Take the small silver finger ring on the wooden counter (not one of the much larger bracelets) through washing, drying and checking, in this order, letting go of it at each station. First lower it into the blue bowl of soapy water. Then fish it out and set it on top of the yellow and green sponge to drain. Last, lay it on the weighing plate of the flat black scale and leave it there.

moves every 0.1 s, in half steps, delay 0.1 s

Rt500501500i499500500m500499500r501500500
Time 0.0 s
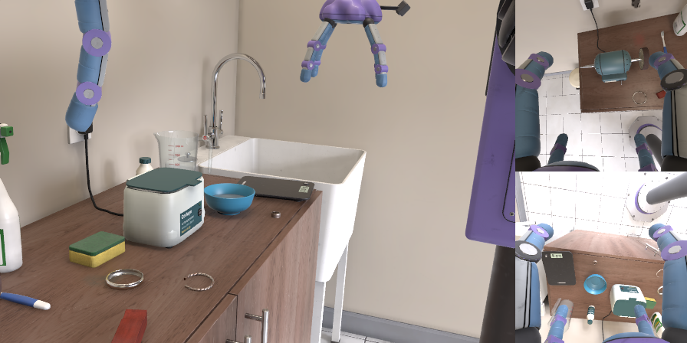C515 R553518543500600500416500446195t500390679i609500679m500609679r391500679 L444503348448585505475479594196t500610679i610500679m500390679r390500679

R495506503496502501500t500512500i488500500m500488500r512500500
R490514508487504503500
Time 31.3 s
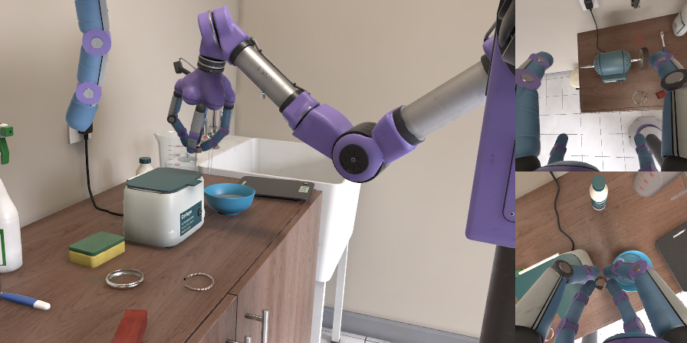C515 R472562554481596523598519499020t500483677i518500676m504522679r476496679 L444503349448585506475478594196t500610679i610500679m500390679r390500679

R567500591502526500500
R567500591502526500500
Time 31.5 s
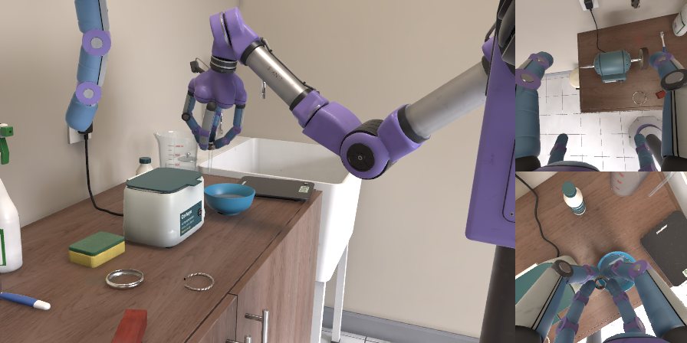C515 R480562564484595525597520489020t500483677i518500676m504522679r476496679 L444503349448585506475478594196t500610679i610500679m500390679r390500679

R566500589502528502500
R566500589502528502500
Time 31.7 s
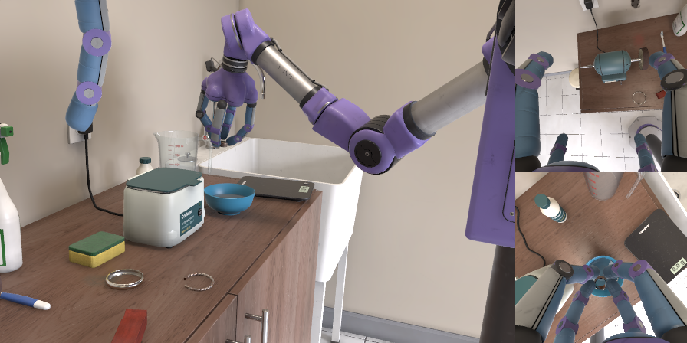C515 R487562573486595527596520479020t500483677i518500676m504522679r476496679 L444503349448585506475478594196t500610679i610500679m500390679r390500679

R568500589502528500500
R567500591504526501500
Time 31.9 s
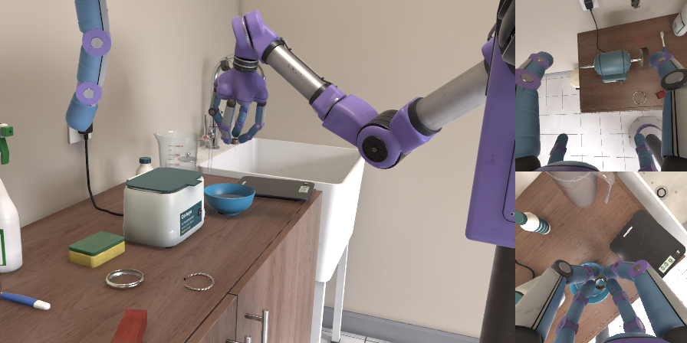C515 R494562583488595529593521470020t500483677i518500676m504522679r476496679 L444503349448585506475478594196t500610679i610500679m500390679r390500679

R566498589503526503500
R561504582503528503500
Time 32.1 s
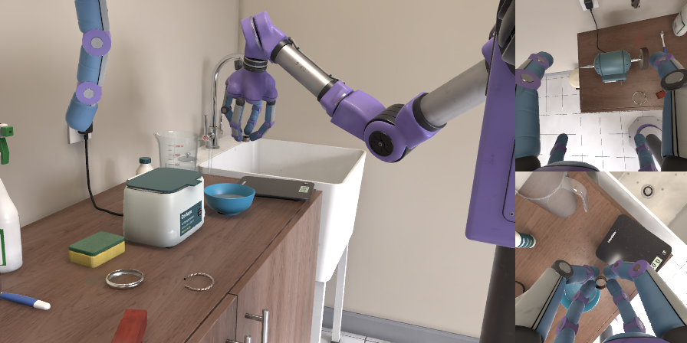C515 R501562593491595530589521461020t500483677i518500676m504522679r476496679 L444503349448585506475478594196t500610679i610500679m500390679r390500679

R553512572504528501500
R542532557502520500500
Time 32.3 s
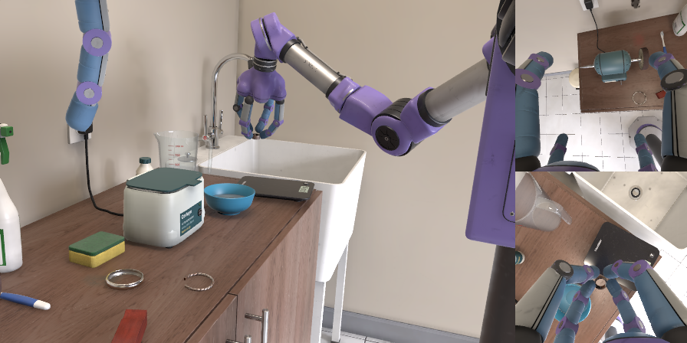C515 R508562602493595532585523452020t500483677i518500676m504522679r476496679 L444503349448585506475478594196t500610679i610500679m500390679r390500679

R533550544502512500500
R526568531502508500500
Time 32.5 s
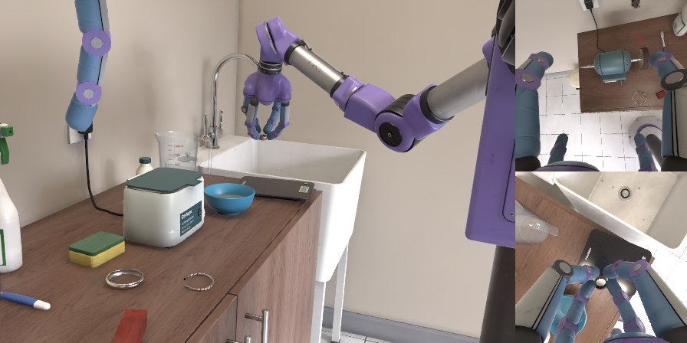C515 R513565608496594533580523445020t500483677i518500676m504522679r476496679 L444503348448585506475479594196t500610679i610500679m500390679r390500679

R516578518502508500500
R511582513502508500500
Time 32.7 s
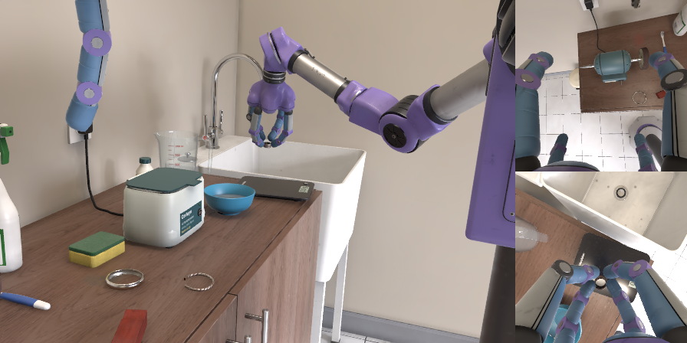C515 R515570611496594533579523443020t500483677i518500676m504522679r476496679 L444503349448585506475479594196t500610679i610500679m500390679r390500679

R509580512502508500500
R508564510502506502500
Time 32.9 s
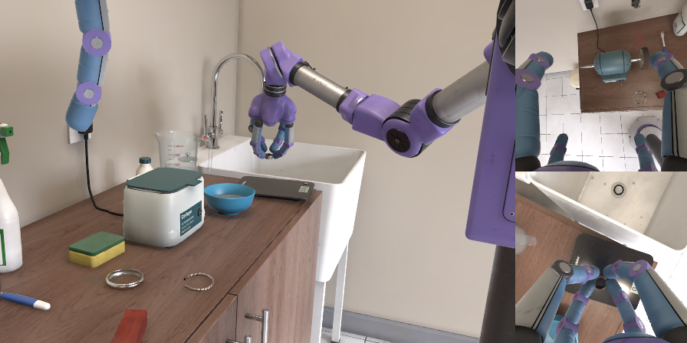C515 R517578613498594533577523441020t500483677i518500676m504522679r476496679 L444503349448585505475479594196t500610679i610500679m500390679r390500679

R505546505502504502500
R503524503
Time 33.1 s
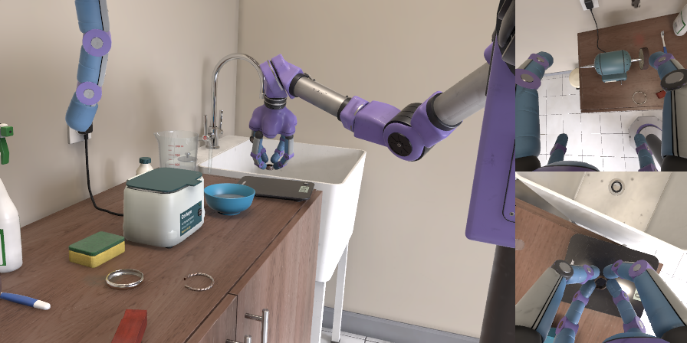C515 R518587615499594534575523438020t500483677i518500676m504522679r476496679 L444503349448585505475479594196t500610679i610500679m500390679r390500679

hold
hold
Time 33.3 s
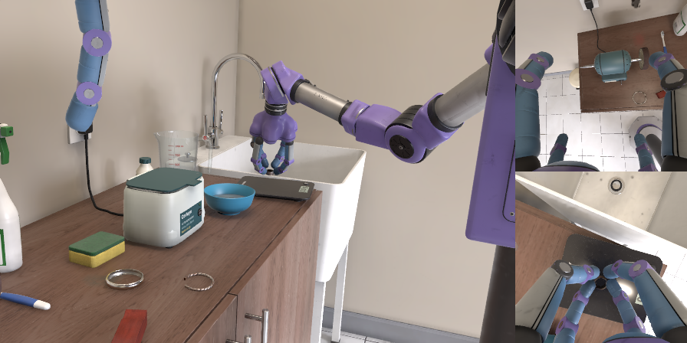C515 R518591615498594534574524437020t500483677i518500676m504522679r476496679 L444503349448585505475479594196t500610679i610500679m500390679r390500679

hold
hold
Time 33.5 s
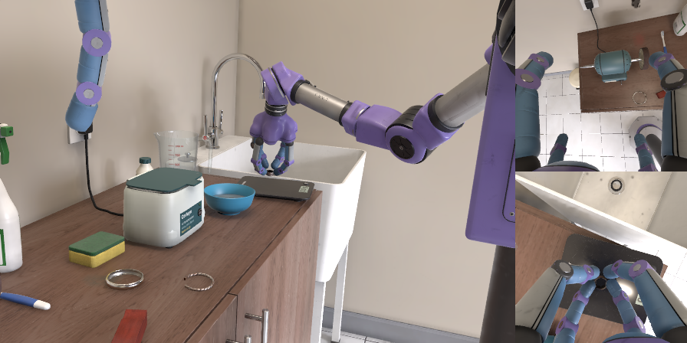C515 R518591615498594534574524437020t500483677i518500676m504522679r476496679 L444503348448585505475479594196t500610679i610500679m500390679r390500679

hold
hold
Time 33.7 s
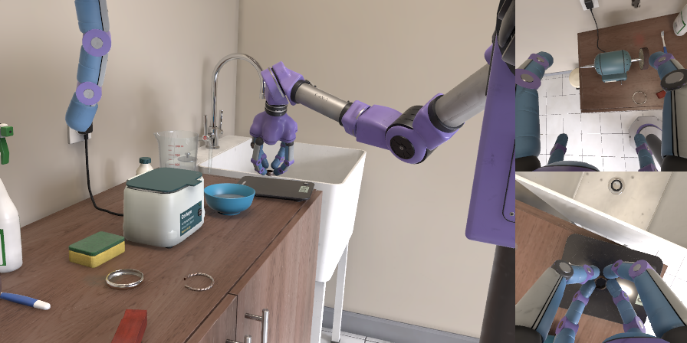C515 R518591615498594534574524438020t500483677i518500676m504522679r476496679 L444503348448585505475479594196t500610679i610500679m500390679r390500679

R498508498
R498518498
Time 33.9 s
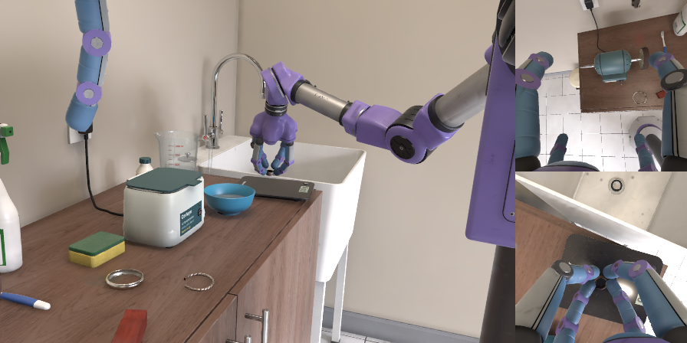C515 R518591615498594534574524438020t500483677i518500676m504522679r476496679 L444503348448585505475479594196t500610679i610500679m500390679r390500679

R499524496
R499522496
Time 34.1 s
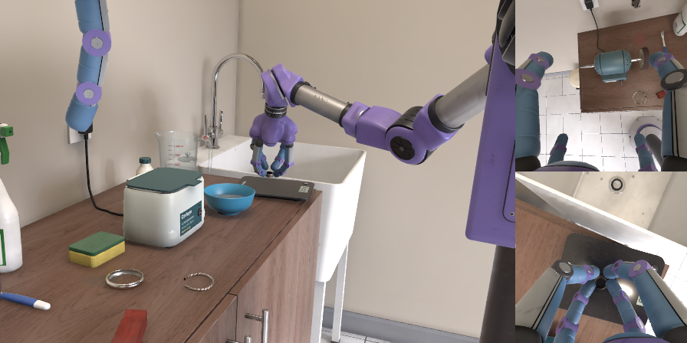C515 R518593615498594534574524438020t500483677i518500676m504522679r476496679 L444503348448585505475479594196t500610679i610500679m500390679r390500679

R498522498
R498520498
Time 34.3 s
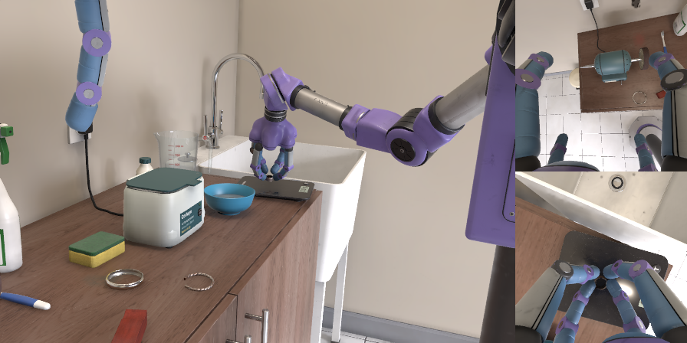C515 R518595615498594534574524438020t500483677i518500676m504522679r476496679 L444503348448585505475479594196t500610679i610500679m500390679r390500679

hold
R500504498
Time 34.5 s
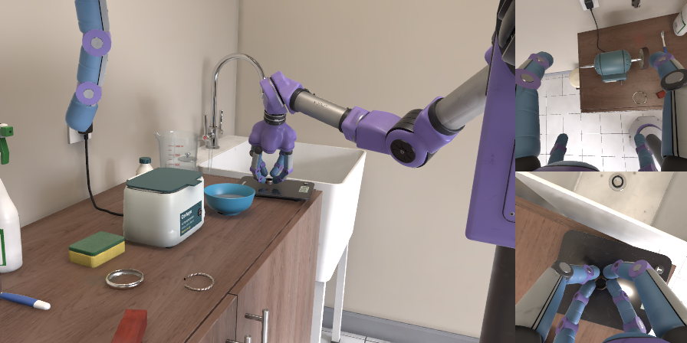C515 R518597614498594534574524438020t500483677i518500676m504522679r476496679 L444503348448585505475479594196t500610679i610500679m500390679r390500679

hold
hold
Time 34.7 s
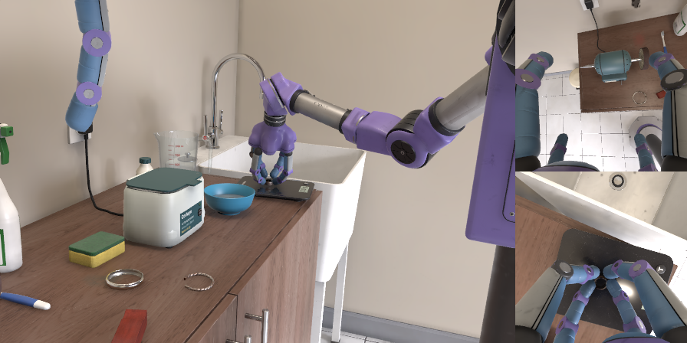C515 R518598614498594534574524438020t500483677i518500676m504522679r476496679 L444503348448585505475479594196t500610679i610500679m500390679r390500679

hold
hold
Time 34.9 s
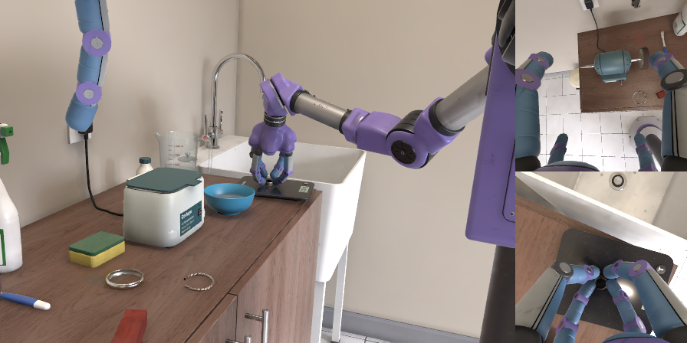C515 R518598614498594534574524438020t500483677i518500676m504522679r476496679 L444503349448585505475479594196t500610679i610500679m500390679r390500679

Rt500495501i504500501m496498498r502504498
Rt500484503i516500503m496510500r490504500
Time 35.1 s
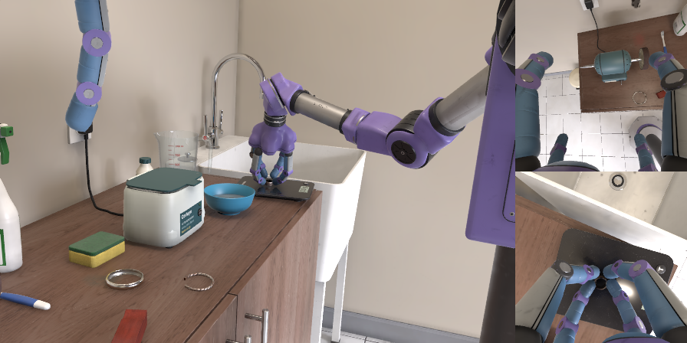C515 R518598614498594534574524438020t500483677i518500676m504522679r476496679 L444503348448585505475479594196t500610679i610500679m500390679r390500679

Rt500480501i526500503m496522500r479504500
Rt500477501i525500502m497523500r478503500
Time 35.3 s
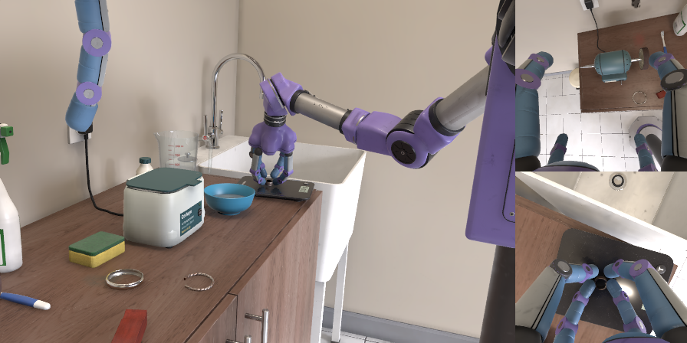C515 R518598614498594534574524438028t500477678i522500677m503524678r474497678 L444503348448585505475479594196t500610679i610500679m500390679r390500679

Rt500483500m499518500r483501500
Rm499513501r488501501
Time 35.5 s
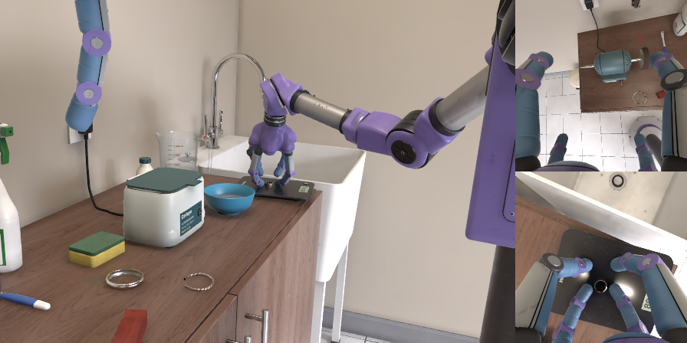C515 R518598614498594534574524438055t500463678i540500679m500538678r462499678 L444503348448585505475479594196t500610679i610500679m500390679r390500679

R500502500t500496500m499510501r491501501
Rm499509502r492501502
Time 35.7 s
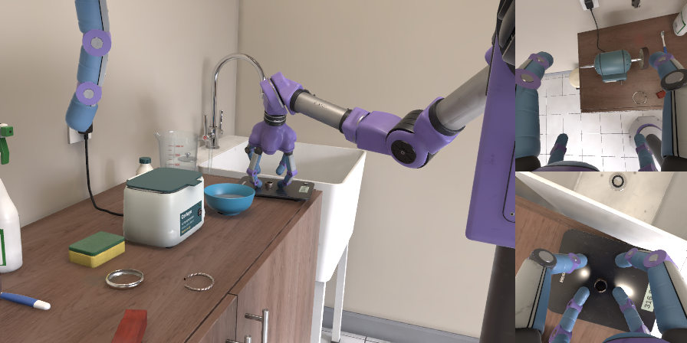C515 R518597614498594534574524438069t500455679i546500679m500543678r456499678 L444503348448585505475479594196t500610679i610500679m500390679r390500679

hold
R500502498m499506502
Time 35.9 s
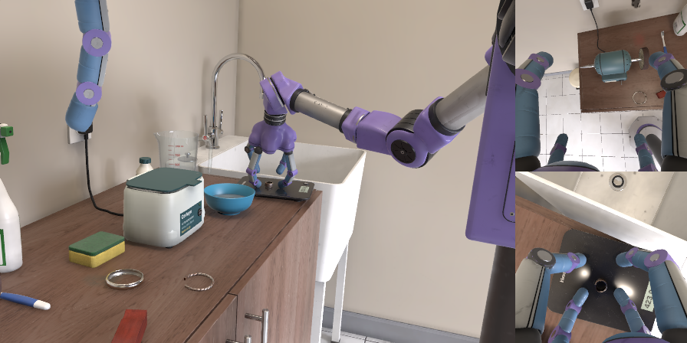C515 R518597614498594534574524438075t500453679i547500679m500547678r453500678 L444503348448585505475479594196t500610679i610500679m500390679r390500679

R500492498
R500478498
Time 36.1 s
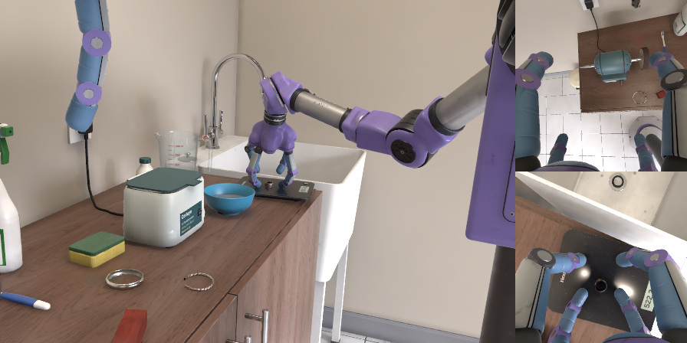C515 R518597614498594534574524438076t500453679i547500679m500549678r451500678 L444503348448585505475479594196t500610679i610500679m500390679r390500679

R500462498m500500501r501500500
R501450496m500496499r504500499
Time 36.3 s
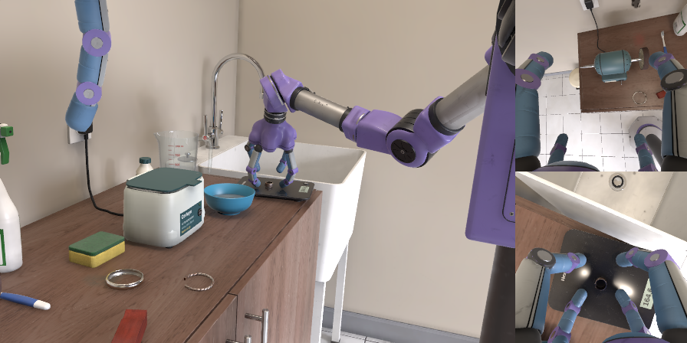C515 R518595614498594534574524438080t500453679i547500679m499552680r448500679 L444503349448585505475479594196t500610679i610500679m500390679r390500679

R501444488m501495499
R501438480r503500500
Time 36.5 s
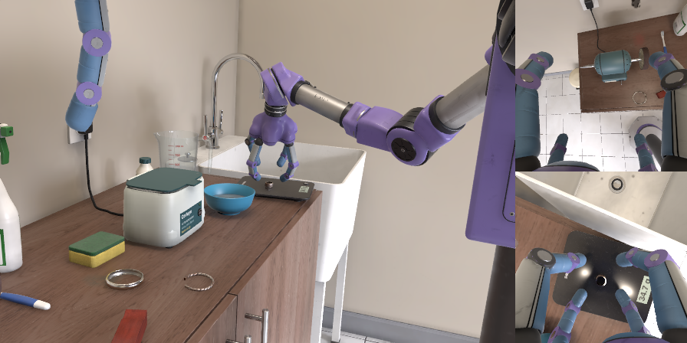C515 R518590614498594534574524438079t500453679i547500679m499552680r449500679 L444503348448585505475479594196t500610679i610500679m500390679r390500679

R501430469
R501422459
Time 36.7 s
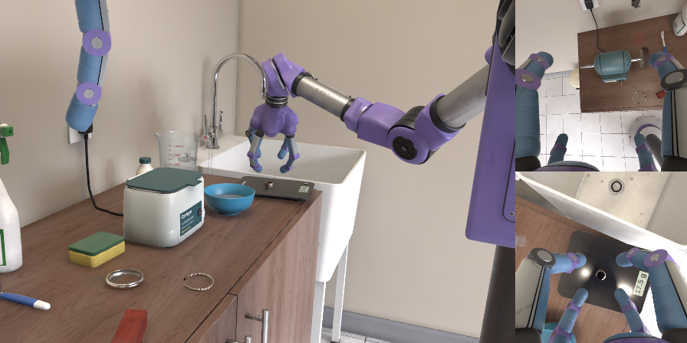C515 R518583612498594535574525438076t500453679i547500679m500549679r452500679 L444503348448585505475479594196t500610679i610500679m500390679r390500679

R502420457m500499500
R502422457
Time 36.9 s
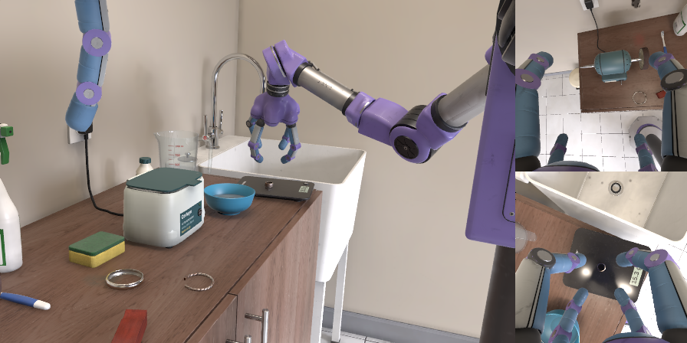C515 R518575607498594535574525438076t500453679i547500679m500548679r452500679 L444503348448585505475479594196t500610679i610500679m500390679r390500679

R500436465
R500454475
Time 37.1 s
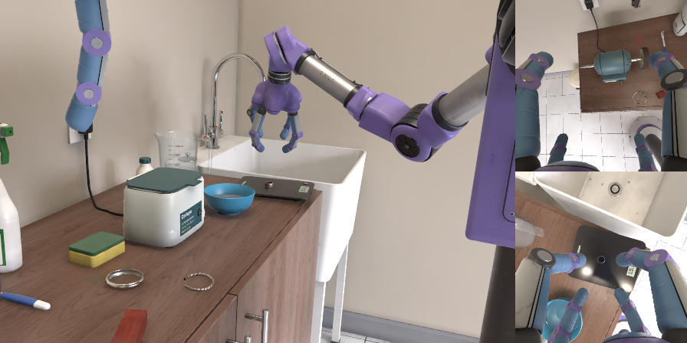C515 R519569604497594535574525438075t500453679i547500679m500548679r452500679 L444503348448585505475479594196t500610679i610500679m500390679r390500679

R499476485
hold
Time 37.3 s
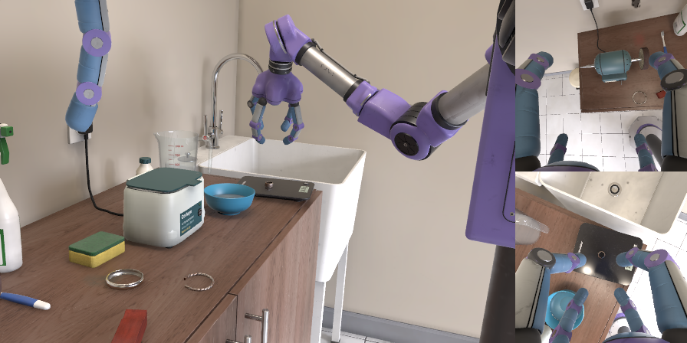C515 R519561600497594535574525438075t500453679i547500679m500547679r452500679 L444503348448585505475479594196t500610679i610500679m500390679r390500679

R500500500
hold
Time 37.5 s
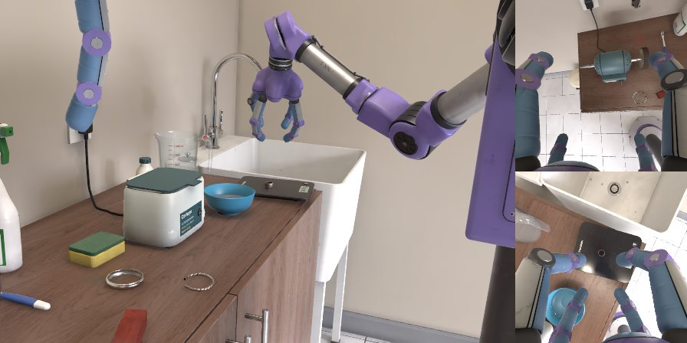C515 R519560599498594534574525438075t500453679i547500679m500547679r452500679 L444503348448585505475479594196t500610679i610500679m500390679r390500679

hold
hold
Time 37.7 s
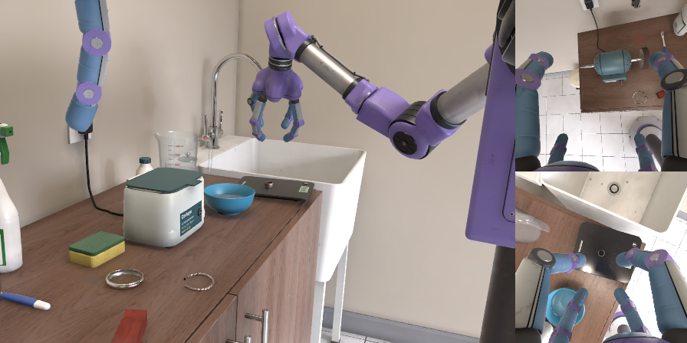C515 R519560599498594534574524438075t500453679i547500679m500547679r452500679 L444503348448585505475479594196t500610679i610500679m500390679r390500679

hold
hold
